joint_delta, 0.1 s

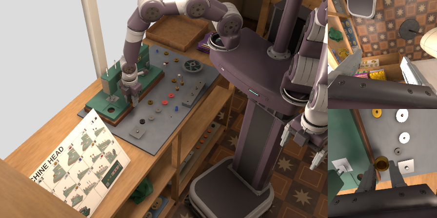R joints 28 57 20 87 -2 15 -42, 416 -378 122, 0 -1 -100, -27 96 -1, 33. L joints 36 -5 22 116 0 48 -36, 295 359 431, 0 0 -100, 0 100 0, 94. Torso joints 938. Base. Camera 946 574 1230, -41 -54 -73, -79 61 -1

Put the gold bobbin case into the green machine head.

R469551462419516565507467 L501499500501500500499500
